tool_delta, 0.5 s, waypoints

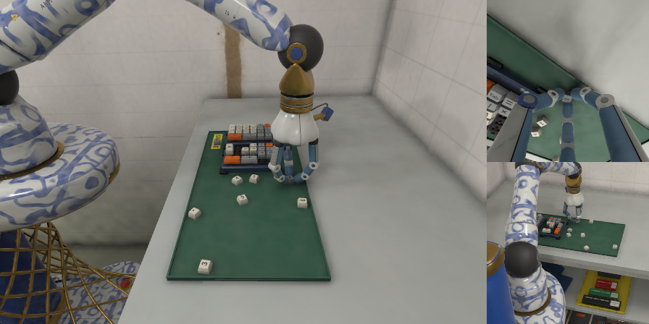R 89 349 488, 0 100 -1, 9 -1 -100, 14, tips 0 -15 147, 12 7 147, -14 8 146. Base. Camera 372, -2 54 84, 100 3 0

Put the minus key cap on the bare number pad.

R498499466500500492486t500503498i496498498m503498499
